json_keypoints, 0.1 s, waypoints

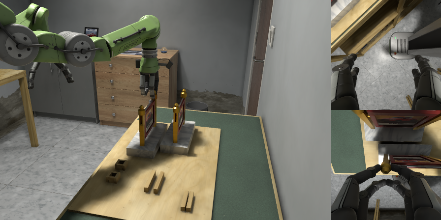R 620 -89 178, -1 0 -100, -71 -70 0, 18, tips 19 -17 146, 18 17 146, -18 5 142, -18 -4 142. L 307 128 222, -1 -30 -95, -100 2 0, 126, tips 18 74 147, 18 -74 147, -18 -74 147, -18 74 147. Base. Camera 58 -990 549, 54 75 -38, 82 -58 1
{"right": {"points": [621.0, -89.8, 298.1, 634.0, -76.1, 178.1, 606.8, -102.7, 178.2], "thumb": [18.8, -16.9, 145.7], "index": [18.4, 17.1, 146.0], "middle": [-18.4, 5.1, 141.7], "ring": [-18.4, -4.4, 141.8]}, "left": {"points": [307.5, 164.1, 336.5, 233.5, 130.1, 222.1, 379.5, 126.8, 221.8], "thumb": [18.4, 74.0, 146.6], "index": [18.4, -74.1, 146.5], "middle": [-18.4, -74.1, 146.5], "ring": [-18.4, 74.1, 146.5]}, "base": [0.0, 0.0, 0.000]}

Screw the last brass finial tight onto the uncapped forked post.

{"right": {"points": [631.5, -84.9, 299.0, 642.9, -83.7, 179.0, 619.7, -85.9, 179.1], "thumb": [18.4, 12.2, 130.0], "index": [18.4, -24.1, 120.7], "middle": [-18.4, -22.8, 123.1], "ring": [-18.4, 23.7, 122.2]}, "left": {"points": [307.4, 163.6, 336.5, 233.4, 129.6, 222.0, 379.4, 126.2, 221.9]}, "base": [0.7, -0.3, 0.001]}
